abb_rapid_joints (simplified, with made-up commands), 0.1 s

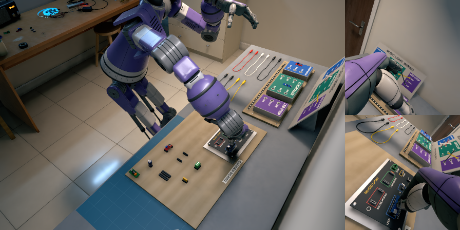R joints -40 133 8 68 9 51 68, 507 -403 59, -2 -5 -100, 41 91 -6, 0, tips 15 43 125, 16 53 125, 7 44 64, -10 43 57. L joints 73 15 -25 139 28 -102 100, 473 4 365, 34 -81 -48, -92 -38 0, 96, tips 15 12 123, 21 -106 124, 4 -106 125, -13 -107 122. Torso joints 433. Base. Camera 477 -1101 864, -21 69 -70, 96 26 -4
T_ROB_R: MoveAbsJ [-40.0,132.5,8.5,67.6,8.6,50.7,68.4], v10, fine, tool0;
T_ROB_R: g_MoveTo 0.0;
T_ROB_R: Set_thumb [15.4,42.7,124.7];
T_ROB_R: Set_index [16.4,52.7,125.3];
T_ROB_R: Set_middle [6.7,44.0,63.9];
T_ROB_R: Set_ring [-10.1,42.7,56.6];
T_ROB_L: MoveAbsJ [73.0,15.5,-24.7,139.4,28.1,-102.4,99.5], v10, fine, tool0;
T_ROB_L: g_MoveTo 96.0;
T_ROB_L: Set_thumb [15.0,12.0,123.1];
T_ROB_L: Set_index [21.1,-105.6,124.2];
T_ROB_L: Set_middle [4.0,-106.2,125.3];
T_ROB_L: Set_ring [-12.6,-106.9,121.5];
Set_torso [433.1];
Set_base [0.0,0.0,0.0];

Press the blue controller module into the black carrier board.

T_ROB_R: MoveAbsJ [-43.4,132.3,9.9,65.5,9.2,50.8,67.1], v150, fine, tool0;
T_ROB_R: g_MoveTo 0.2;
T_ROB_R: Set_thumb [16.0,51.6,121.7];
T_ROB_R: Set_index [17.6,44.6,122.5];
T_ROB_R: Set_middle [6.7,44.7,63.6];
T_ROB_R: Set_ring [-10.1,42.9,56.1];
T_ROB_L: MoveAbsJ [73.3,15.3,-25.0,138.9,27.9,-102.3,99.5], v20, fine, tool0;
